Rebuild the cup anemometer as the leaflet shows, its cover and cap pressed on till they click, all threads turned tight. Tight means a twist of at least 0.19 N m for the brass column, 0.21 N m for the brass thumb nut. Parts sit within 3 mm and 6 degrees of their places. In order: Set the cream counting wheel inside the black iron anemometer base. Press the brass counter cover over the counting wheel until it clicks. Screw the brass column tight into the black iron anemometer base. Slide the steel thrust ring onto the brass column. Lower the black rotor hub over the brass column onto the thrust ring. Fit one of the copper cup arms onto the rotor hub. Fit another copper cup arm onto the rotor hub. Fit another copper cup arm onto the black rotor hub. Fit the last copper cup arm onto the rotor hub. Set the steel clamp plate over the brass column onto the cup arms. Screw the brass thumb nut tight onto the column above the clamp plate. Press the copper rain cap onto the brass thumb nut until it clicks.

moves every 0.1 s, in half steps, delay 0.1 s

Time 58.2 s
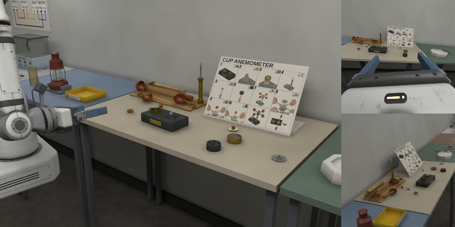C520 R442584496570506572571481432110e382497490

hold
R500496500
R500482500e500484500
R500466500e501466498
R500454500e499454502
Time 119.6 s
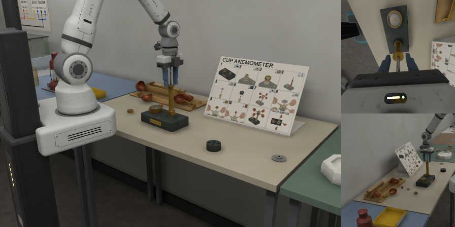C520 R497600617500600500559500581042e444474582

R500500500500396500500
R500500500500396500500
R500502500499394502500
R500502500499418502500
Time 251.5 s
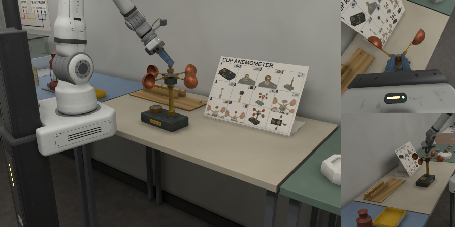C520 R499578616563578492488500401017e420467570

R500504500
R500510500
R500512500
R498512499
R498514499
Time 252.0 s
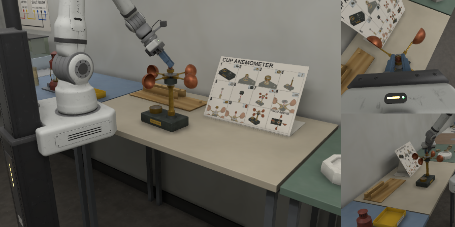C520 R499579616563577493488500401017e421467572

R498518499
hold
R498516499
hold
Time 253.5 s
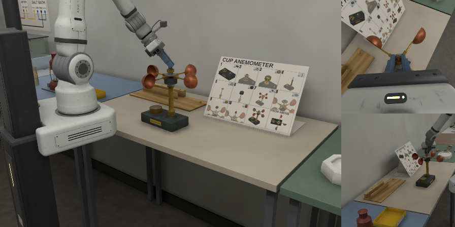C520 R499579616563578493488500401017e421467571

hold
R500502500
hold
R496494500
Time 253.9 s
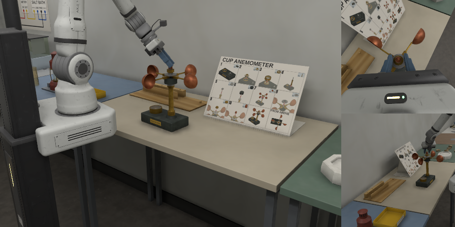C520 R499579616563578493488500401032e420467571

R486482500
R479466503500500500514
R475448503
R473436502
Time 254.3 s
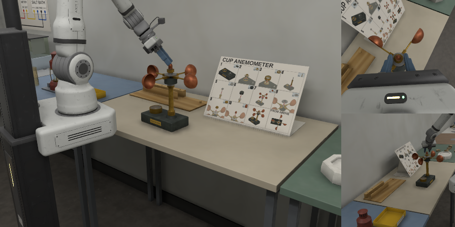C520 R496574616563578493488500401038e415466565

R472432503
R477442502
R485458502
R492474502
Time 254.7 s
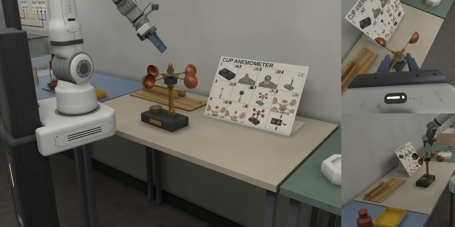C520 R491562617563578493488500401046e409466557

hold
hold
R502500501
hold
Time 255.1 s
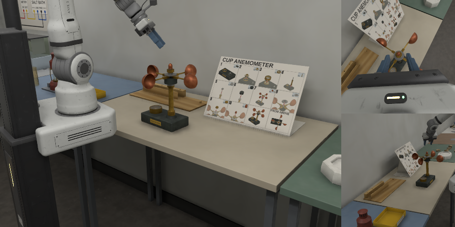C520 R489558617562578493488500401046e408466555

hold
hold
hold
hold
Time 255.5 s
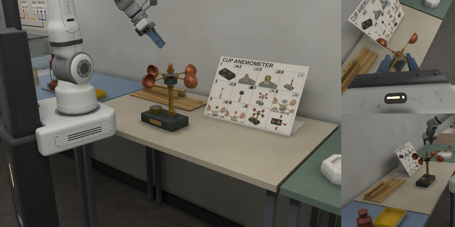C520 R490558617562578493488500401046e408466555

hold
hold
hold
hold
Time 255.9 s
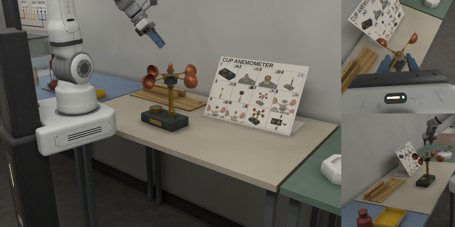C520 R490558617562578493488500401046e408466555

done
